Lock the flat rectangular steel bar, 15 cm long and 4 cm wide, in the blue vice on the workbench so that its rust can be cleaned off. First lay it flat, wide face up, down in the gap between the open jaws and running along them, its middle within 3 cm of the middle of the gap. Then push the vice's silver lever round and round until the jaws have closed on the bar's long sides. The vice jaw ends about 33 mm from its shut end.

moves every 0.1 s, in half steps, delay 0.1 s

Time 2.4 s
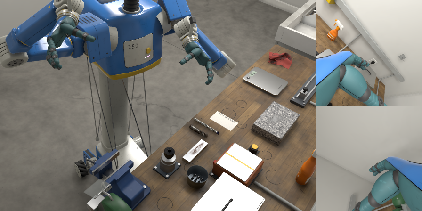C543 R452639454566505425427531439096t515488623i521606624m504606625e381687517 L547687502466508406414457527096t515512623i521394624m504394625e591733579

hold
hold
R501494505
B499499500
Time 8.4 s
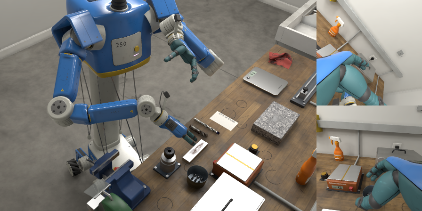C543 R550762491552579533560493420058t515511625i521583625m504584625e425737494 L533687504466508406414457527096t515512623i521394624m504394625e577733581

R542582552495478513500
R542580552495478513500
R537574547495482513500
R531562541496484511500
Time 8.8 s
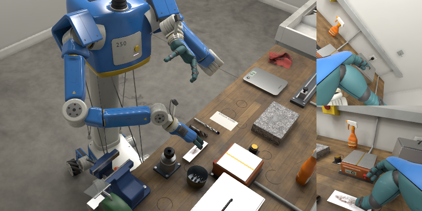C543 R559780502538585537573498432058t515511625i521583625m504584625e437741497 L533687504466508406414457527096t515512623i521394624m504394625e577733581

R519538527498490508500e531516514
R505512512
R498500503500500500500
hold
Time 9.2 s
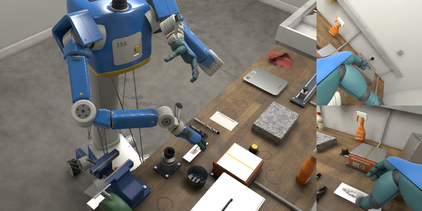C543 R562788507531587538577501436058t515511625i521583625m504584625e444744499 L534687504466508406414457527096t515512623i521394624m504394625e577733581

R497498501 Lt500497501i500503501m500504500
R501518505 Lt500489501i500512501m500512500
R504544509 Lt500488501m500512500
R506556510501500498500 Lt500488500i500511500m500512500
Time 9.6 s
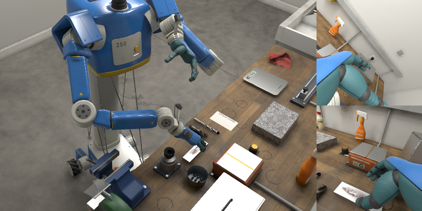C543 R562793507532587538577500436058t515511625i521583625m504584625e444747501 L533687504466508406414457527083t515503625i521405626m504404625e577733581

R506552510 Lt500489500i500511500m500512500
R504540509 Lt500488500i500512500m500512500
R504532509 Lt500487500i500511500m500512500
R503522506 Lt500494500i500506500m500507500
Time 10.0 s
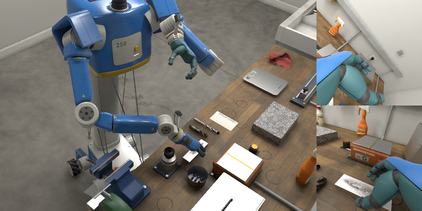C543 R563802509532586539577500436058t515511625i521583625m504584625e445750504 L533687504466508406414457527059t515491625i521417626m504416625e577733581

R503518506 Lt500493500i500504500m500503500
R500510504 Lt499500500m500502500
Lt500497500i500504500m500503500
R499498502 Lt500493499i500506499m500503499
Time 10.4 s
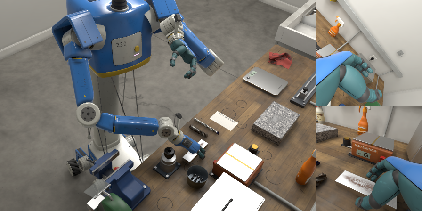C543 R564805510532586539577500436058t515511625i521583625m504584625e447752506 L533687504466508406414457527048t515485625i521422626m504422625e577733581

Rt500503500i500497500m500496500 Lt502478496i500515497m500507498
Rt500505500i500495500m500495500 Lt500498500i500502500m500501500
Ri500495500m500495500 Lt500505501i500496501
Rt500504500i500495500m500495500
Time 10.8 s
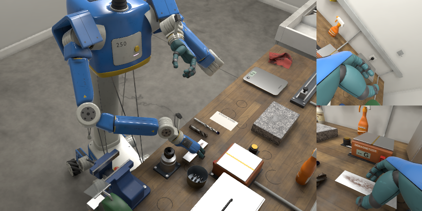C543 R564806509532586539577500436051t515514625i521580625m504580625e447752506 L533687504466508406414457527030t516474623i521431625m504426625e577733581

Rt500504500i500495500m500495500 Li500496500
Rt500504500i500495500m500495500
Rt500504500i500495500m500495500
Rt500504500i500495500m500495500
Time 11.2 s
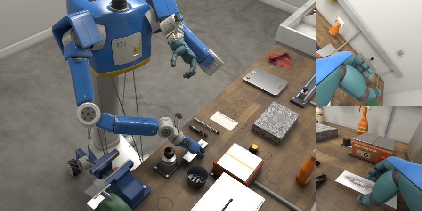C543 R564806509532586539577500436041t515518625i521574625m504574625e447752506 L533687504466508406414457527041t515481625i521425625m504425625e577733581

Rt500504500i500499500m500499500
Rt500503499i500497499m500498499
Rt501518496i500488497m500494498
Rt503532490i499479494m500488496
Rt504538486i499475492m500486495
hold
Rt504538486i499475492m501486496
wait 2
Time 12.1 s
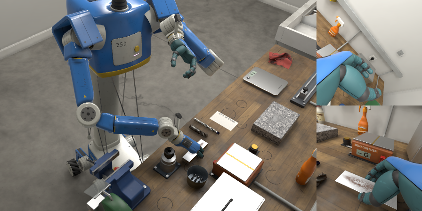C543 R564806509532586539577500436034t515522624i520570625m505571625e447753506 L533687504466508406414457527041t515481625i521425625m504425625e577733581

hold
hold
R499496502 L498496503
R498494503 L497494505
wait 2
R496478500
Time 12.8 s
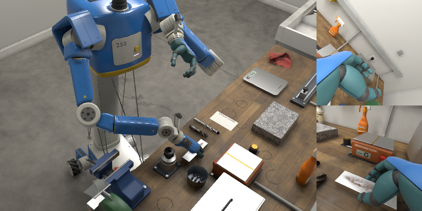C543 R564805510532586539577500436034t515522624i520570625m505571625e446753506 L533687504466508406414457527041t515481625i521425625m504425625e577732580

R493460496 L498500503
R490434494e488472477 L494518506503502506500
R484416495e486466473 L491542508507504516500
R480404498e484464472 L487564511509508524500
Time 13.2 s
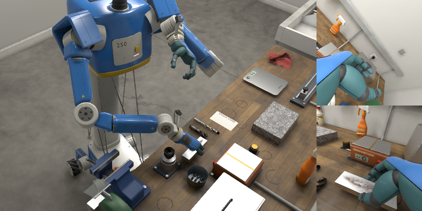C543 R562798508532586539577500436034t514522624i520570625m505571626e445750504 L533690504465508407416454527041t515481625i521425625m504425625e576734581

R477406500e482462471 L483578513510510527500
R464408498e470462471 L483584513511508529500
R449410491e456460472 L483586513512508530500e460584549
R427428486e435464476 L483588513512510530500e445590551
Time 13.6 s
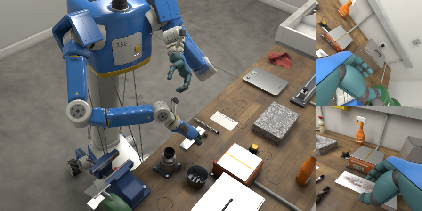C543 R556779507532586539577500436034t514522624i520570625m505571626e439743498 L530708506458507410429435528041t515481625i521425625m504425625e572748589

R410448480e418466482 L481584512512510528500e445582556
R398464476e405468489 L480586514513508529500e432578558
R398470473e403464497 L482584515512508530500e434568561
R399478474500500500500e404462502 L482586515512510530500
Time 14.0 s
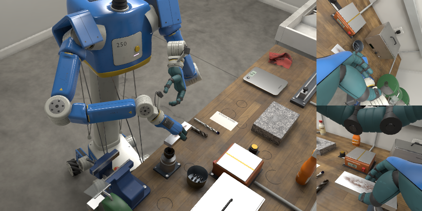C543 R535770502532586539577500436034t514522624i520570625m505571626e417734494 L526729509449505414450417525041t515481625i521425625m504425625e556770605

R401480475t507538485m500486494e403456508 L484586516511510529500
R402488478e406452515 L485584517512508528500
R404498481e411454522 L487584518513508529500
R414508485e423460525 L484586519512510530500
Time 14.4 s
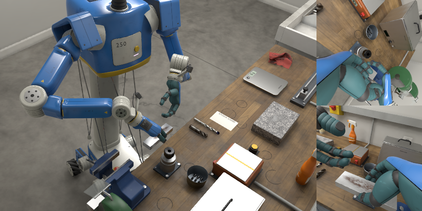C543 R516769497533586539577500436033t515522624i520570625m504571625e400727496 L523746511444501417469407520041t515481625i521425625m504425625e550776616

R427514490e440464523 L484586519512510530500
R441516494e453472521 L487586518512508530500
R455514497e467482518 L489584519512508528500
R474506501e483488509 L489580519510508527500
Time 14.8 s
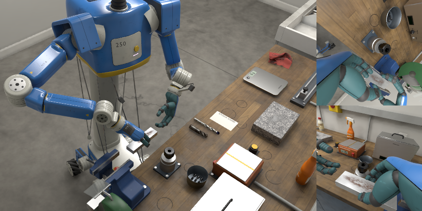C543 R501773494533586539577500436033t515522624i520570625m504571625e386720502 L520765514439495421492401512041t515481625i521425625m504425625e543780628

Re494496503 L490568517509508524500
R501492503 L494538510505504515500
L499512506
hold
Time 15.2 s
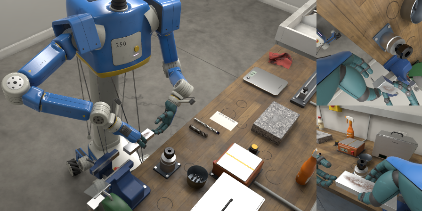C543 R499775494532586539577500436033t515522624i520570625m504571625e383719503 L518777516437490423507400507041t515481625i521425625m504425625e539782634

hold
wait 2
R501490505
R500490507 L501494505
hold
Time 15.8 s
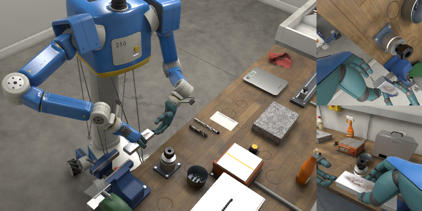C543 R499774494532586539577500436033t515522624i520570625m504571625e384719503 L518777516437491423506400507041t515481625i521425625m504425625e539782634

hold
hold
L485498486500502500500
L469500470501504498500
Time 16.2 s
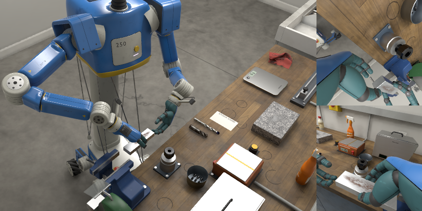C543 R499774494532586539577500436033t515522624i520570625m504571625e383719503 L518777516436491423506400507041t515481625i521425625m504425625e539782633

L464498463e506496457
L466498464498502499500e519492463
L470498469e516494465
L473498475500500500500t500498500i500503500m500503500e512494468
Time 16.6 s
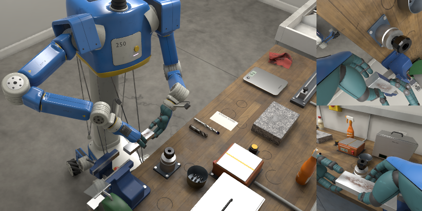C543 R499775494532586539577500436033t515522624i520570625m504571625e383719503 L510777508435491425505400507041t515481625i521425625m504425625e541781625

Rt504538485m500487495 L475496479t500493499m500502500e508494470
L481496482t500498500m500502500e512492475
L489496491t500492499i500504500m500502500e509494484
Lt500502500i500501500m500501500
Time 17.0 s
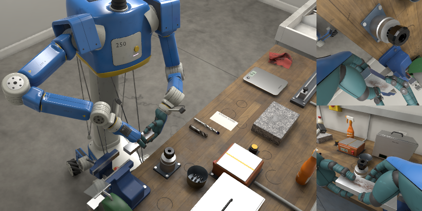C543 R499774494532586539577500436033t514522624i520570625m503571625e384719503 L505777503435491425506400506035t515477624i521427625m504427625e543780620

hold
Lt500498500i500504500m500505500
Lt500497500i500504500
Li500504500m500505500
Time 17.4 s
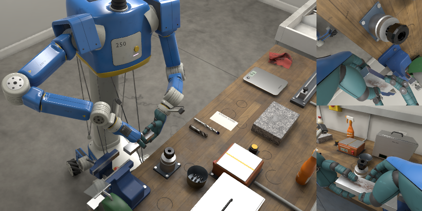C543 R499774494532586539577500436033t514522624i520570625m503571625e384719503 L505777502435492425506400506033t515477624i521429625m504429625e543780620

Lt500497500i500504500m500505500
Lt500497500i500504500m500505500
Lt500497500i500504500m500505500
Lt499497500i500504500m500499500
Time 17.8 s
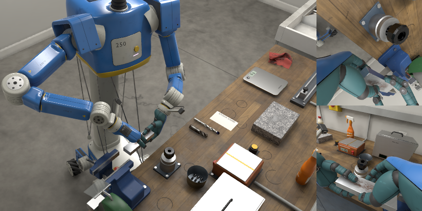C543 R499774494532586539577500436033t514522624i520570625m503571625e383719503 L505777502435492425505400506022t516472624i521436625m504436625e543780620

Lt499497500i500505500
Lt500496500i500499500
Lt500496500
Lt501494498i500507498m500503499
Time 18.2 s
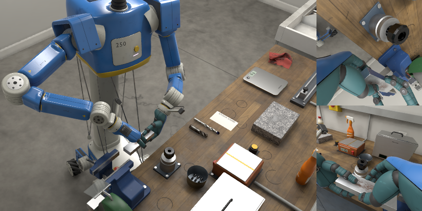C543 R499774494532586539577500436033t514522624i520570625m503571625e383719503 L505777502435492425506400506019t515469624i521436626m504435625e543780620

Lt502482493i499518494m500508497
Lt504470486i499526489m500513495
Lt504466484i499526488
R500496504t504529491i500481495m501490497
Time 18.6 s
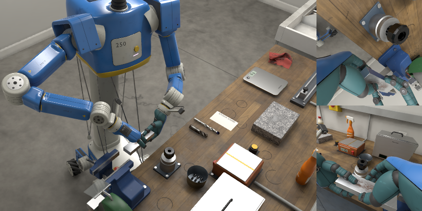C543 R500774494533586539577500436034t514522624i520570625m503571625e384719503 L505777502435492425506400506014t516467623i524439625m504438624e543780620

Rt501510498i500493499m500496499 Li496525489
Rt500499500i500501500m500501500 Li501526489
Rt500497500i500503500m500503500
Rt500496500i500505500m500505500
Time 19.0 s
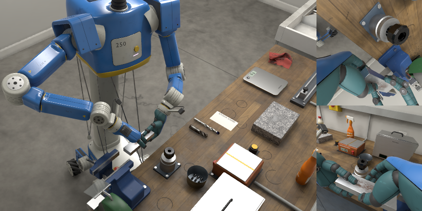C543 R500774494532586539577500436037t514520625i520572626m503572626e384719503 L505778502435492425505400506014t515467624i522438625m504437625e543780620

Rt501489500i500511500m500512500
Rt501492500i501508500m501508500
Rt501496500m501504500
hold
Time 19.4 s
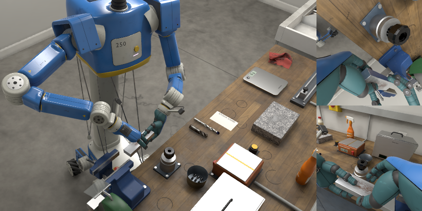C543 R500774494532586539577500436055t515511625i520581626m504582626e384719503 L505778502435493425505400505014t515467624i522438625m504437624e543780620

hold
hold
hold
R490462497t500498500i500502500m500502500
R476434486497502498500 L499494502496500502500
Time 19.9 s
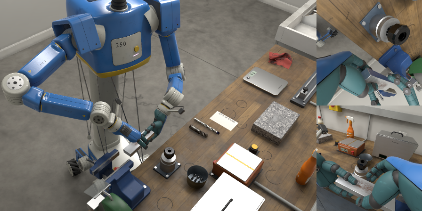C543 R499774494532586539577500436055t515512625i521582626m504582626e384719503 L505778502435493425505400506014t515467624i522438625m504437624e543780620

R454454487483504493500e458436524 L491498492489500507500e505498499
R437492493472508488500 L481504484484500512500e511496497
R429514498469508486500 L474506478488500509500e503496483
R430518501469508486500 L470506471e501494470
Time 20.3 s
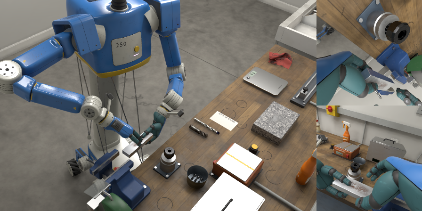C543 R491767490537588528574489434058t515510625i521583626m504584626e375707508 L503779500435486425509401511014t515467624i522438625m504437624e545779620

R438514503472506488500e448502558 L470504469e508488463
R443514506475506488500e449520563 L471506470e503490463
R447514508473506487500e449548577 L472506468
R439516509470508487500 L467508465
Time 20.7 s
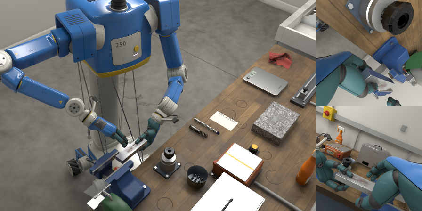C543 R476771489548587505568466435058t515510625i521583626m504584626e360710526 L496782492435484426510401513014t515467624i522438625m504437624e544777611

R429518510466510487500 L460506458
R425522510464510486500 L457506454499500502500
R427524511465510484500 L460504454
R430530513467510485500 L466502459500500504500
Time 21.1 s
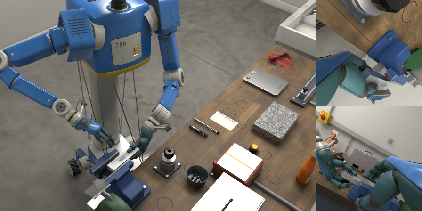C543 R464775489556581484561447441058t515510625i521583626m504584626e352724547 L489785483435484426511401512014t515467624i522438625m504437624e539776603

R432536514467510485500 L472500465
R432542514467510485500 L479496472e490482462
R434548515467510485500 L485494478499500502500e504480465
R435556513469510486500 L489494482e508482470
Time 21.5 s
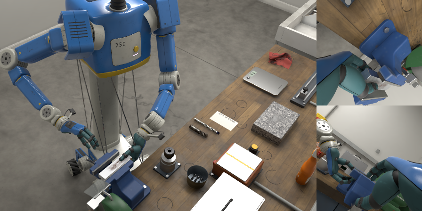C543 R447784490563566459549425454058t515510625i521583626m504584626e360747586 L482786473435483426512401512014t515467624i522438625m504437624e535772593

R445550512474508489500 L493494489e506486478
R470528508485504494500 L498494496
hold
hold
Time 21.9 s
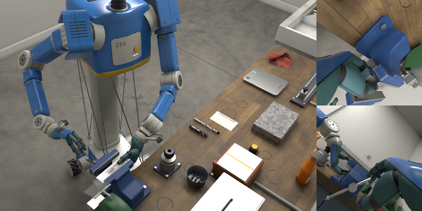C543 R438792491564555446542416465058t515510625i521583626m504584626e368755594 L481787471435483426513401511014t515467624i522438625m504437624e536770590

L500490504
hold
Lt505466483i497527488m501511496
Rt509504501i501506499m500501500
Rt536523497i502518497m500512501
